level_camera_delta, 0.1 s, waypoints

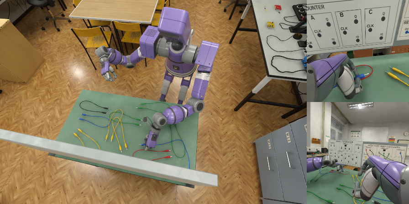R -300 789 625, 49 75 -45, -17 -43 -89, 10, tips 18 30 107, 18 65 108, 6 43 74, -10 41 66. L -101 977 221, -48 87 -10, -2 10 99, 0, tips 17 -35 106, 19 -56 109, 7 -45 63, -10 -43 56. Base. Camera 1018, -4 87 49, 100 4 0

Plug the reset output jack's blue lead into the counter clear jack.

R500500500500500500501t500500500i500500500m500500500r500500500 L542484503508476505499t502482490i504517488m500500500r500500500 B500500500
